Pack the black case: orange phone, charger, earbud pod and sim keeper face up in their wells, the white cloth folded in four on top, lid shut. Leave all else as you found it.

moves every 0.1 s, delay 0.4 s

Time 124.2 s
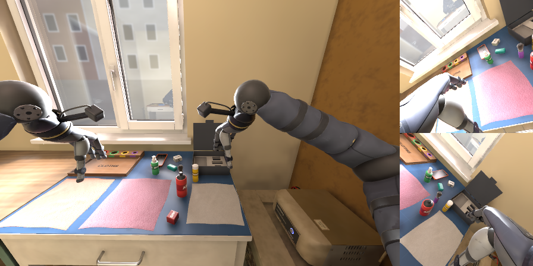C518 R519552350500600500480500598096t515488623i521606624m504606625r487607622l472604602e596537310 L420553336500600500520500402096t515512623i521394624m504394625r487393622l472396602e375543262

hold
R500498500 L500497500
R500491500e500491500 L500491500e500491500
R500483500e500482500 L500483500e500483500
R500476499e500478500 L500477499e500478500
R500474499e499478500 L500475499e501477501
R500476500e499478500 L500476500e501478501
R500480500e500479500 L500479500e500479500
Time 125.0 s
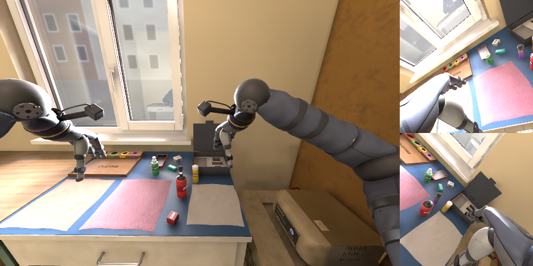C519 R519552350500600500480500598096t515488623i521606624m504606625r487607622l472604602e596538309 L420553336500600500520500402096t515512623i521394624m504394625r487393622l472396602e375544261

R500479500e500479500 L500479500e500479500
R500479500e500480500 L500479500e500479500
R500483500e501482500 L501483500e499481500
R500492500e502488500 L501491500e498488499
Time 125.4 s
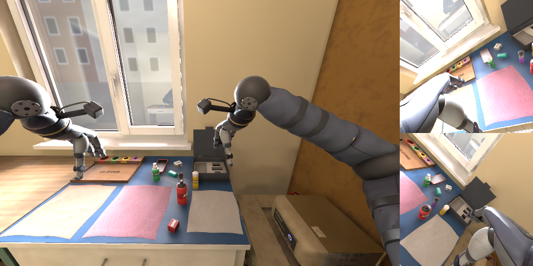C518 R519550350500600500480500598096t515488623i521606624m504606625r487607622l472604602e596538310 L420551336500600500520500402096t515512623i521394624m504394625r487393622l472396602e375544262

L500498500
hold
hold
hold
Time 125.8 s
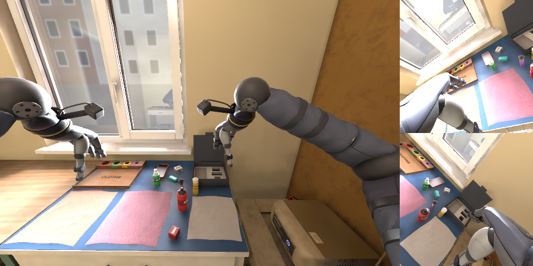C518 R519551350500600500480500598096t515488623i521606624m504606625r487607622l472604602e596538310 L420552336500600500520500402096t515512623i521394624m504394625r487393622l472396602e375544262

hold
B500500504
B500500512
B500500524
L498500499 B500500535
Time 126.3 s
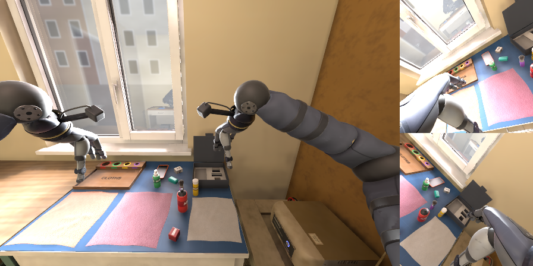C518 R519552350500600500480500598096t515488623i521606624m504606625r487607622l472604602e596537310 L420553336500600500520500402096t515512623i521394624m504394625r487393622l472396602e375544262

B500500546
R498499499 B500500555
L499500499 B500500562
B500500568
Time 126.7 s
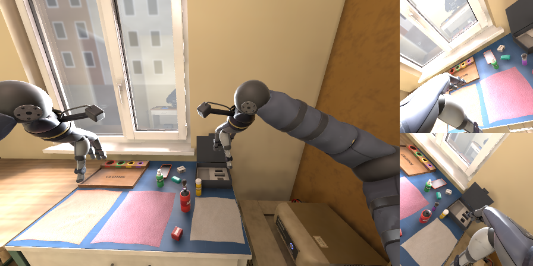C518 R519552350500600500480500598096t515488623i521606624m504606625r487607622l472604602e594537311 L420553336500600500520500402096t515512623i521394624m504394625r487393622l472396602e374543259

R499500500 B500500573
B500500577
B500500578
B500500578
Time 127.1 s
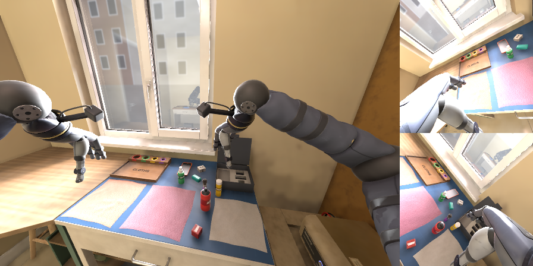C518 R519552350500600500480500598096t515488623i521606624m504606625r487607622l472604602e596537310 L420553336500600500520500402096t515512623i521394624m504394625r487393622l472396602e374544261

B500500577
L500499499 B500500574
B500500569
B500500562
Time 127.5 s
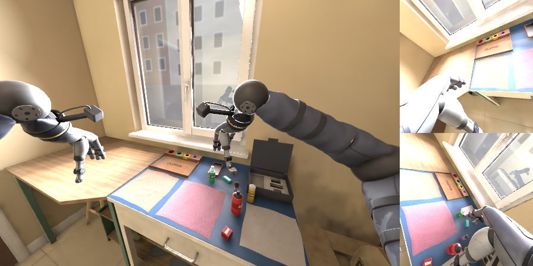C518 R518552350500600500480500598096t515488623i521606624m504606625r487607622l472604602e593537313 L420553336500600500520500402096t515512623i521394624m504394625r487393622l472396602e373544257

L501500500 B500500554
B500500545
R502500500 B500500536
L501500501 B500500525
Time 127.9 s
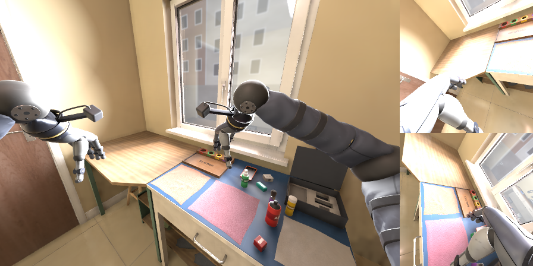C518 R518552350500600500480500598096t515488623i521606624m504606625r487607622l472604602e596537310 L419553336500600500520500402096t515512623i521394624m504394625r487393622l472396602e374544261

L502499501 B500500514
R502500500 B502500504
B510500500
R501500500 L501500501 B521500499
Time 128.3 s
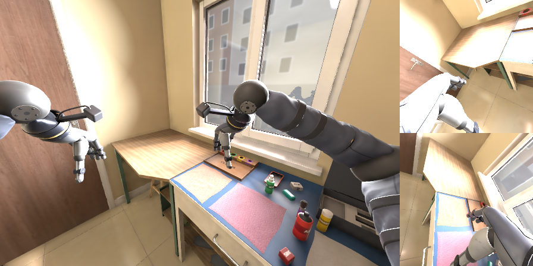C518 R519552350500600500480500598096t515488623i521606624m504606625r487607622l472604602e595537311 L420553336500600500520500402096t515512623i521394624m504394625r487393622l472396602e374544260

B533500499
B543500500
L499502503 B552500500
B558500500
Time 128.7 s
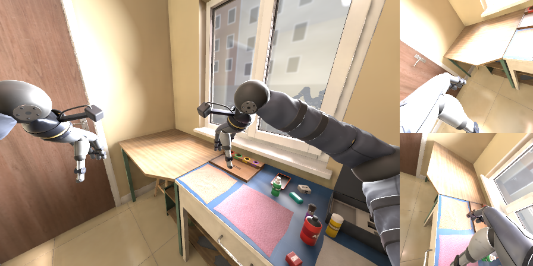C518 R519552350500600500480500598096t515488623i521606624m504606625r487607622l472604602e596538312 L420553336500600500520500402096t515512623i521394624m504394625r487393622l472396602e374544264

B562500500
B565500500
B565500500
B563500501
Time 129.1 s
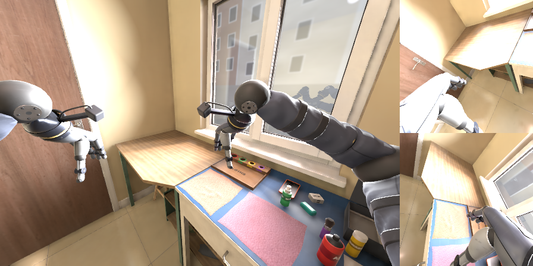C518 R519552350500600500480500598096t515488623i521606624m504606625r487607622l472604602e596537310 L420553336500600500520500402096t515512623i521394624m504394625r487393622l472396602e375544262

B558500501
B551500500
B542500500
B533500500
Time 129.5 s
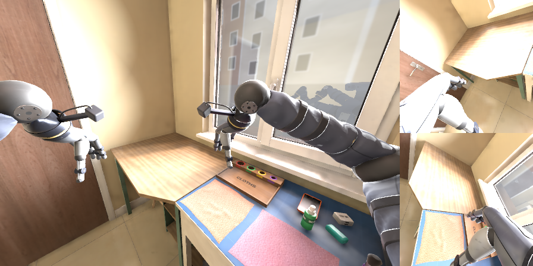C519 R519552350500600500480500598096t515488623i521606624m504606625r487607622l472604602e596537313 L420553336500600500520500402096t515512623i521394624m504394625r487393622l472396602e374544264

B522500500
B510500500
B502500498
B499500492
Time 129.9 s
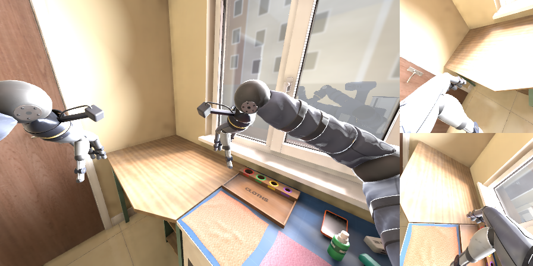C519 R519552350500600500480500598096t515488623i521606624m504606625r487607622l472604602e596537310 L420553336500600500520500402096t515512623i521394624m504394625r487393622l472396602e374543262

B499500484
B500500477
L501501502 B500500471
B500500465
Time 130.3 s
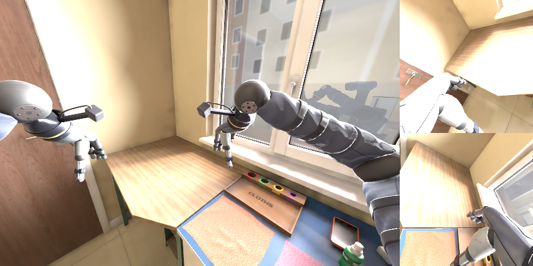C519 R519552350500600500480500598096t515488623i521606624m504606625r487607622l472604602e596537309 L420553336500600500520500402096t515512623i521394624m504394625r487393622l472396602e375543261

R502499499 L501499499 B500500459
B500500453
B500500447
L501500501 B500500442
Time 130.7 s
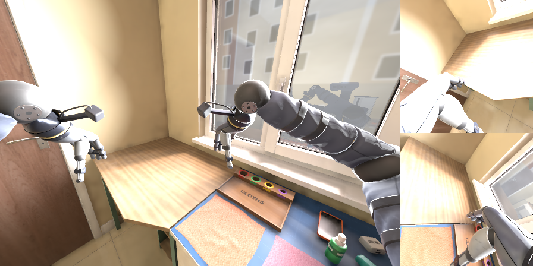C519 R519552350500600500480500598096t515488623i521606624m504606625r487607622l472604602e596537309 L420553336500600500520500402096t515512623i521394624m504394625r487393622l472396602e375544261

B500500438
L501500500 B500500433
B500500429
R501500500 B500500425
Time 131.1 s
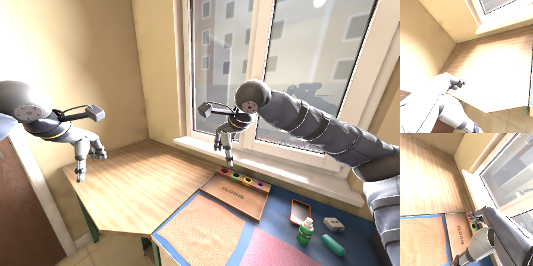C518 R519552350500600500480500598096t515488623i521606624m504606625r487607622l472604602e599537307 L420553336500600500520500402096t515512623i521394624m504394625r487393622l472396602e376543265

B500500423
B500500420
B500500418
B500500416
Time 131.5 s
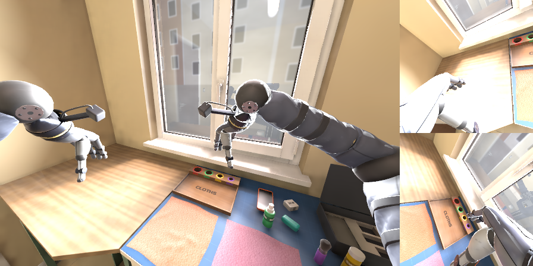C518 R519552350500600500480500598096t515488623i521606624m504606625r487607622l472604602e597537310 L420553336500600500520500402096t515512623i521394624m504394625r487393622l472396602e375544262

L501499500 B500500416
B500500415
B500500415
B500500416
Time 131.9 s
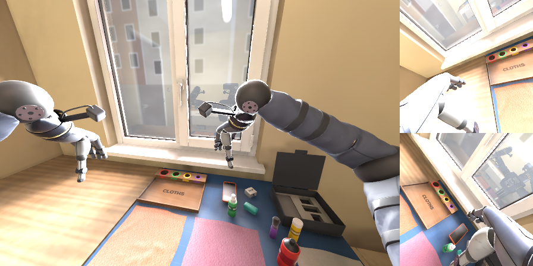C518 R520552350500600500480500598096t515488623i521606624m504606625r487607622l472604602e600538306 L420553336500600500520500402096t515512623i521394624m504394625r487393622l472396602e377543266

B500500418
R500500499 L500500499 B500500420
B500500422
B500500425
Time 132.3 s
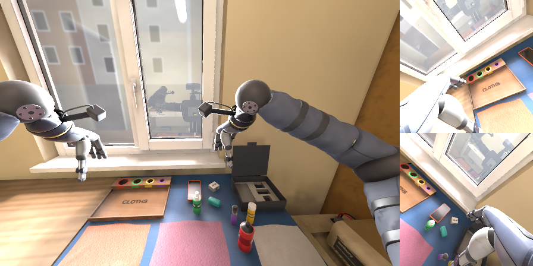C518 R520552350500600500480500598096t515488623i521606624m504606625r487607622l472604602e597538309 L420553336500600500520500402096t515512623i521394624m504394625r487393622l472396602e375543262

B500500429
B500500433
B500500437
B500500442
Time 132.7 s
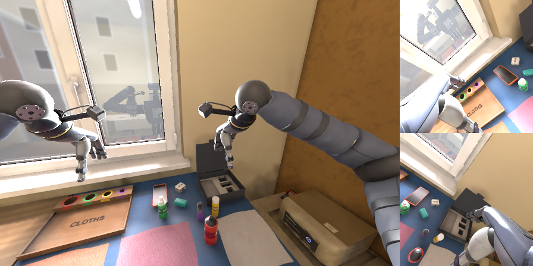C518 R520552350500600500480500598096t515488623i521606624m504606625r487607622l472604602e597538309 L420553336500600500520500402096t515512623i521394624m504394625r487393622l472396602e375543262

L499500499 B500500447
B500500453
R499499500 B500500458
B500500465
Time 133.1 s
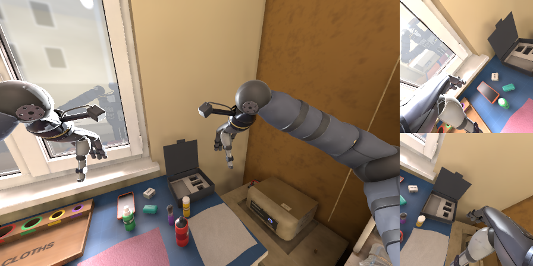C518 R520552350500600500480500598096t515488623i521606624m504606625r487607622l472604602e597538309 L420553336500600500520500402096t515512623i521394624m504394625r487393622l472396602e375543262

R499500500 B500500471
B500500478
R499500499 L499500499 B500500484
R498500499 L498500499 B500500491
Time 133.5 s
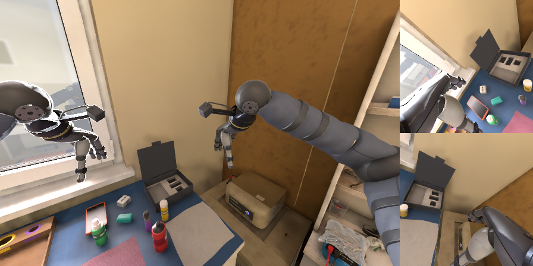C518 R519552350500600500480500598096t515488623i521606624m504606625r487607622l472604602e596538309 L420553336500600500520500402096t515512623i521394624m504394625r487393622l472396602e375544262

hold
hold
hold
hold
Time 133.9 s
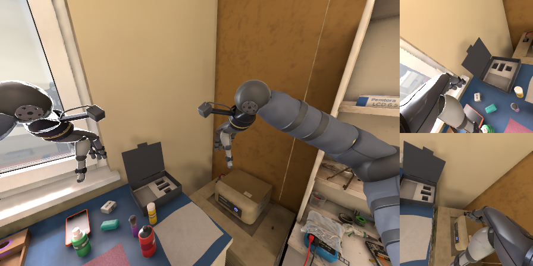C518 R519552350500600500480500598096t515488623i521606624m504606625r487607622l472604602e596538310 L420553336500600500520500402096t515512623i521394624m504394625r487393622l472396602e375544262

R500504504500495500500 L494510501500505500500t500498501i500502501m500502500r500503500l500502501
R500508509500490500500 L487522502500510500500t500496501i500505501m500505500r500505500l500503502
R500511514500487500500 L480533504500514500500t500496501m500505500r500505500
R500513517500484500500 L476538504501517500500t500495501i500502501m500501500r500503500l500503501
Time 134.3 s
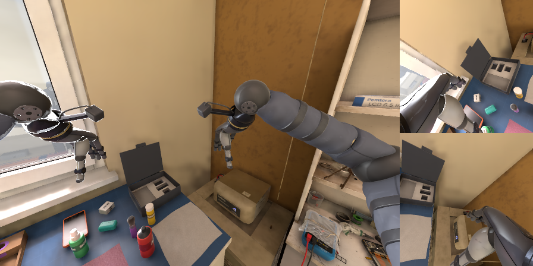C518 R519552350500600500480500598096t515488623i521606624m504606625r487607622l472604602e596537310 L420553336500600500520500402096t515512623i521394624m504394625r487393622l472396602e375544262

R500515518500482500500 L475541504501519500500t500488502i500505501m500502500l500502501
R500515518500482501500 L476541504500519500500t500496501i500503500m500501500r500501500
R500515518500482501500 L476541505500518500500t500493501i500505500m500503500
R501515518501482500500 L475541505501518499500t500506499i500497499m500501500
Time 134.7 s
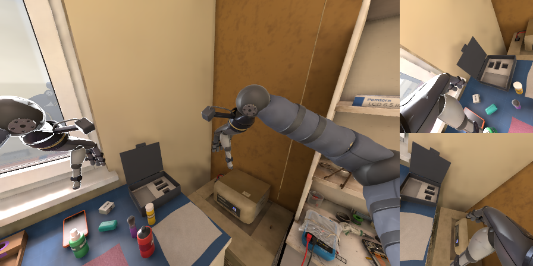C518 R519556354500600500465500594096t515488623i521606624m504606625r487607622l472604602e598542310 L414564337500600500504500400094t515508624i521399625m504398625r488398622l472399604e369553254

R501515517501482500500 L475541504501519499500e495513486
R500514517500482500500 L475541504501519500500
R500514517500482500500 L475541504501519501500
R500515518500482500500 L475541505500519500500
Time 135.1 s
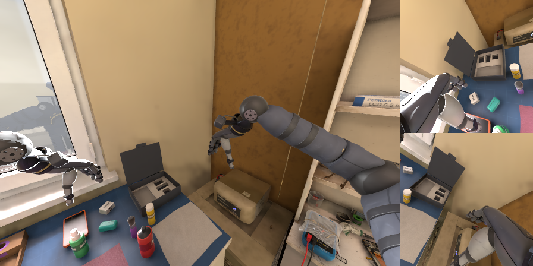C518 R519563362500600500440500580096t515488623i521606624m504606625r487607622l472604602e599549311 L403582339500600500476500403083t515500626i521404626m504400625r488399622l472400605e365562247

R500516518500481500500e491507506 L476541505500519500500
R500515518501481500500 L477540504501518500500
R500514517501482500500 L481533503501515501500
R500514517500482500500 L486523503501511501500
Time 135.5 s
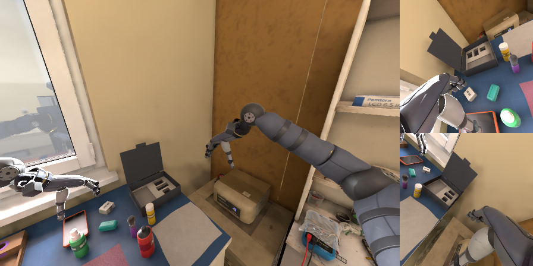C518 R519568369500600500423500564096t515488623i521606624m504606625r487607622l472604602e597553313 L393598341501600501452501412091t515506625i521400625m504400625r488400622l472400605e365566244

R500515518500482500500 L493512502500506500500
R500514517500483500500
R500512513500486500500
R500508509501489500500 L500499499
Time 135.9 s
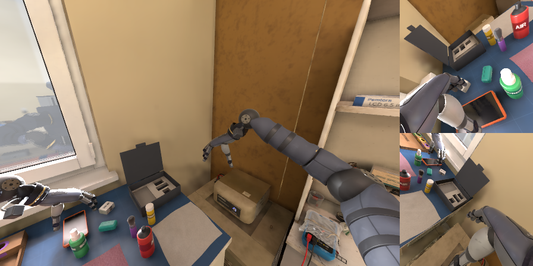C518 R519575376500600500408500540096t515488623i521606624m504606625r487607622l472604602e592556316 L384614343502600501432502427091t515506625i521400625m504400625r488400622l472400605e367572248

R500504505
hold
hold
R501499499500500500500
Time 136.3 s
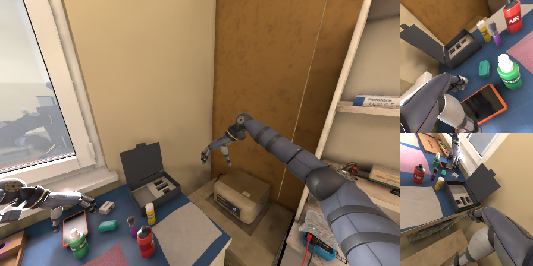C518 R519581383500600499401500516096t515488623i521606624m504606625r487607622l472604602e583558320 L382618343502600501428502431091t515506625i521400625m504400625r488400622l472400605e368574250

L500501500
R500500500 L500508500
L501515499
L501517499
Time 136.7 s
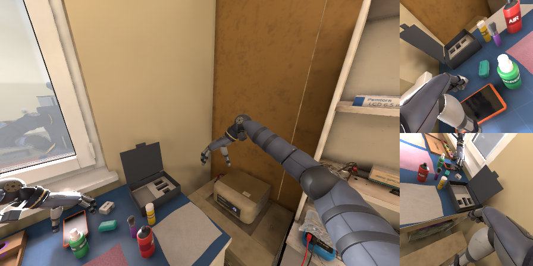C518 R519582385500600500401500511096t515488623i521606624m504606625r487607622l472604602e580558321 L382617343502600501428502431091t515506625i521400625m504400625r488400622l472400605e368574250

L500514500
L500508500
hold
hold
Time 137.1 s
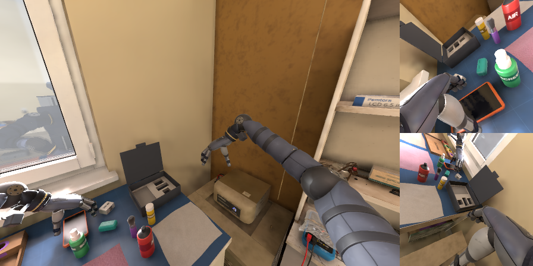C518 R519582385500600500401500511096t515488623i521606624m504606625r487607622l472604602e580559321 L382623343502600501428502431091t515506625i521400625m504400625r488400622l472400605e368576250

Lt500494500i500504500m500508500r500507500l500505502
Lt500493500i500514502m500514500r500509501l500506503
Li501514502m500513500r500508500
L500500500t499497499i500514501m500511500r500505500l501504502
Lt499496499i500510500m500510500
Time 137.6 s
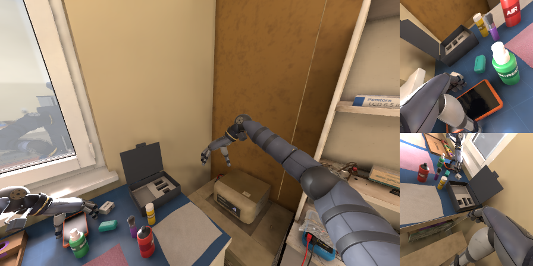C518 R519582385500600500401500511096t515488623i521606624m504606625r487607622l472604602e580559321 L382625343502600501428502431088t515505625i521401625m504402625r488401622l472401605e368577250

Lt499496499i500507499m500510500r500501500
Li500507499m500510500
Lt500498500i500508499m500510499
Lt500498501i499511499m500510499
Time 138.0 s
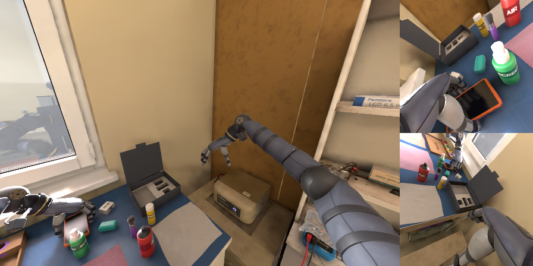C518 R519582385500600500401500511096t515488623i521606624m504606625r487607622l472604602e580559321 L382625343502600501428502431067t515500624i521418627m504417625r488410622l472407608e368577250

Li499512498
Lt499494502i499512498
Lt500489502
L500498500
L500488500
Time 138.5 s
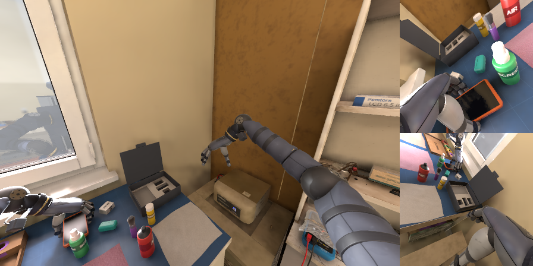C518 R519582385500600500401500511096t515488623i521606624m504606625r487607622l472604602e580559321 L382625343502600501428502431064t515502624i521423626m504423626r488410622l473408608e368577250

L500475500
L500466499e498486501
L501463499e498484501
L501462500
